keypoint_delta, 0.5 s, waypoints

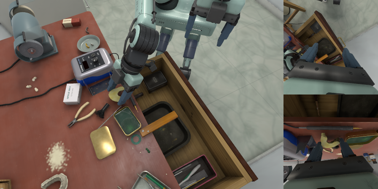R -110 508 253, -46 83 -31, 60 4 -80, 57. L 161 343 351, -4 100 -1, 94 4 -35, 81. Camera 1343, -4 90 44, 100 4 0

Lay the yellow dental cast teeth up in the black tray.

R475427522600545476582496483 L524544481358500464399419498
